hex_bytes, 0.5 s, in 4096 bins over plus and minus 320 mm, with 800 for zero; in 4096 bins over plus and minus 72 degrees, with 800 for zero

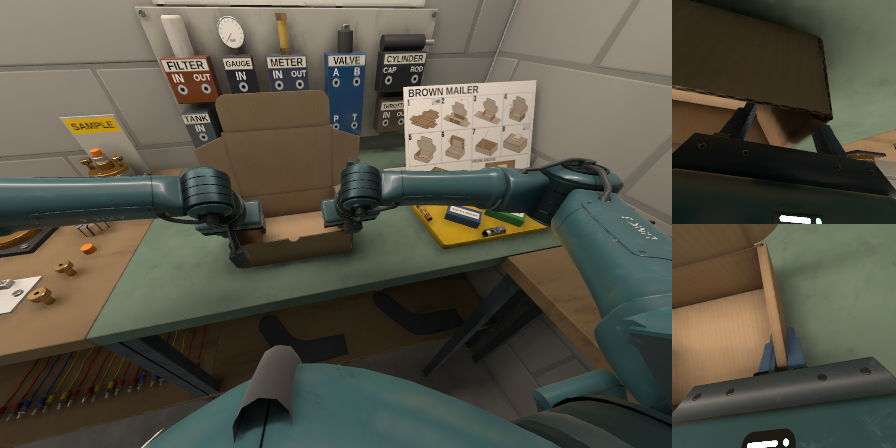R 18 368 409, -10 83 55, 98 -3 21, 9. L -212 359 371, -15 84 52, -98 -4 -21, 72. Base. Head -13 42. Camera 396, 0 67 74, 100 0 0

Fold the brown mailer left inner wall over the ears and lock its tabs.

800800800800800800FFF7F48198367E67FC808E23800800800800800
